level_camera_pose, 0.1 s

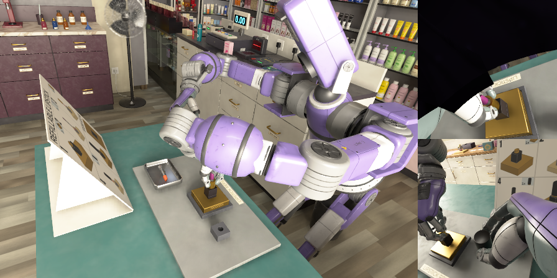R -18 412 732, 44 71 -55, -78 0 -62, 18, tips 15 30 124, 24 63 125, 6 63 125, -10 43 56. L 43 475 564, 0 100 1, -70 0 -71, 11, tips 16 -34 124, 24 -60 125, 3 -58 124, -10 -41 61. Base. Camera 566, 4 52 85, 100 -8 0
R495603433544571445422500438018t500500500i500500500m500500500r500500500 L511619391500600501430500429011t500500500i500500500m500500500r500500500 B500500500

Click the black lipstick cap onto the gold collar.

R495603433544571445422500438003t504525491i497485494m500490496r500499501 L511619391500600500422500437000t503470486i497515494m502513493r500500497
